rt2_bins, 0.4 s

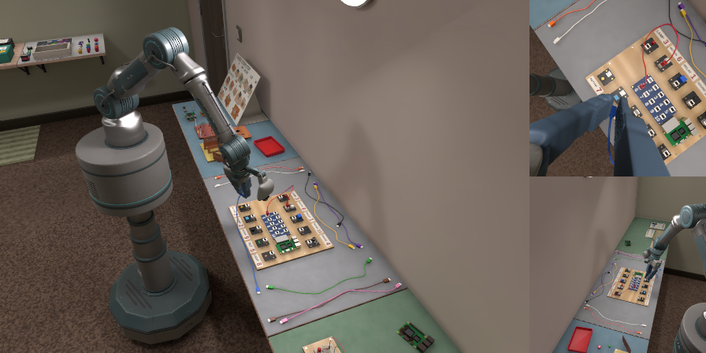R 223 -515 156, 26 18 -95, 26 -96 -10, 9. Base. Camera -499 -1428 1063, 54 60 -58, 73 -68 -3

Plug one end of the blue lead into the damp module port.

0 138 118 124 114 177 100 235 128 128 128
